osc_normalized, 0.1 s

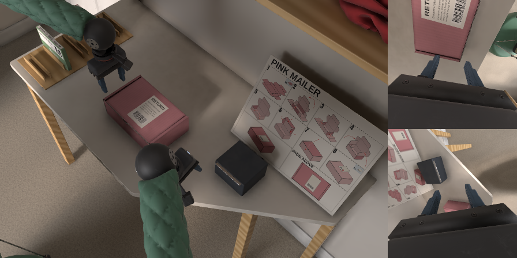R 666 -303 212, 44 2 -90, -90 -4 -44, 59. L 718 132 165, 2 0 -100, -100 -4 -2, 60. Base. Camera 347 -704 1185, 36 43 -82, 76 -65 0

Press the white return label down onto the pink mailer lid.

[-0.003, -0.006, -0.002, 0.000, 0.000, 0.000, -0.08, -0.018, 0.130, 0.038, 0.000, 0.000, 0.000, -0.08, 0.000, 0.000, 0.000]
